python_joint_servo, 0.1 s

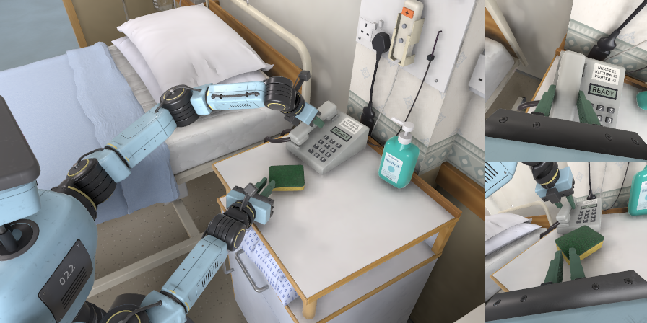R joints 87 -23 -92 54 -89 7 -2, 440 400 36, 21 96 -17, 98 -21 0, 13. L joints 114 70 -98 75 59 -83 -122, 518 644 82, 39 54 -74, 82 -57 1, 40. Torso joints 108. Camera 643 -300 812, -26 68 -69, 95 30 -6
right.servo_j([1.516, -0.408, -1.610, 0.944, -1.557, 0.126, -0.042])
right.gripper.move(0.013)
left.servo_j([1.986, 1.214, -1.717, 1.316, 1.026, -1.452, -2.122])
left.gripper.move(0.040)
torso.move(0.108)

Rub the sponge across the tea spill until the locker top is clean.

right.servo_j([1.503, -0.410, -1.591, 0.934, -1.535, 0.140, -0.087])
left.servo_j([1.985, 1.215, -1.717, 1.315, 1.027, -1.449, -2.120])
left.gripper.move(0.034)
